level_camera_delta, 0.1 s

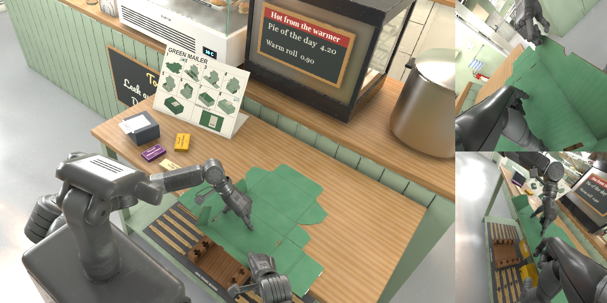R 127 1062 547, -2 99 14, -14 -14 98, 29, tips 16 17 107, 16 78 108, 7 44 74, -10 40 66, -21 39 59. L 88 1084 770, 9 99 12, -80 0 60, 73, tips 15 14 122, 15 -105 124, 7 -44 75, -10 -40 66, -21 -39 59. Base. Camera 1896, 3 70 72, 100 -5 0

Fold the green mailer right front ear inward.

R516502515500499500500t500500500i500499500m500500500r500500499l500500500 L498512500500500501498t501498501i500499500m500500500r500500500l501500500 B500500500
